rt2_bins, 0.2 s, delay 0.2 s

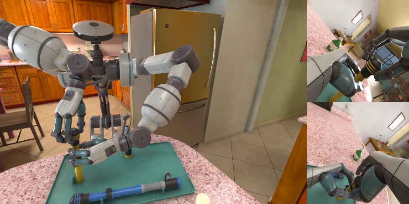R 648 -25 243, -1 -3 -100, 93 -36 0, 49, tips 21 23 153, 30 92 155, 6 92 154. L 644 -32 167, -42 -88 -21, -90 43 1, 17, tips 22 -39 153, 31 -74 154, 6 -77 154. Camera 1204 165 585, -91 17 -38, 17 98 2

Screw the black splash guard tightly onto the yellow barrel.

0 127 128 128 130 131 189 153 128 128 128 128 128 128 128 128 128 128 128 128 128 128 128 251 128 128 128 128 128 128 128 128 128
